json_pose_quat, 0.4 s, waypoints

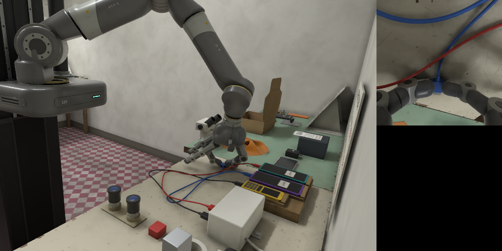R 565 283 771, -13 21 -97, -96 -29 7, 9, tips 0 -19 159, 30 126 156, 0 13 161, -30 123 158. Camera 751 -535 1146, -36 89 -28, 92 39 7
{"arm": {"position": [0.565, 0.283, 0.771], "rotation": [0.045, -0.793, 0.596, 0.117], "gripper": 0.009, "thumb": [0.000, -0.019, 0.159], "index": [0.030, 0.126, 0.156], "middle": [0.000, 0.013, 0.161], "ring": [-0.030, 0.123, 0.158]}}

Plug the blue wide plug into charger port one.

{"arm": {"position": [0.566, 0.287, 0.773], "gripper": 0.000, "thumb": [0.000, -0.001, 0.148], "index": [0.030, 0.127, 0.155], "middle": [0.000, -0.014, 0.142], "ring": [-0.030, 0.125, 0.156]}}
